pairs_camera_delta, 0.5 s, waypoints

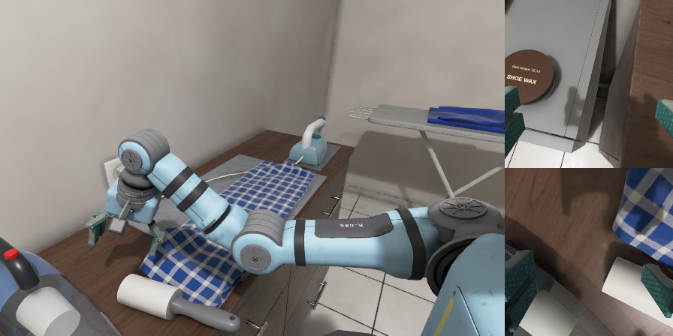R -258 152 574, -37 77 52, 93 33 17, 100. L -329 306 230, -67 55 50, 31 -40 86, 120. Camera 512, 2 -90 -43

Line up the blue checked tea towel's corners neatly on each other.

R: position x=+5 y=+6 z=+15 rotation rx=-2.4 ry=+4.6 rz=-0.4 grip=-39 | L: position x=+0 y=+0 z=+0
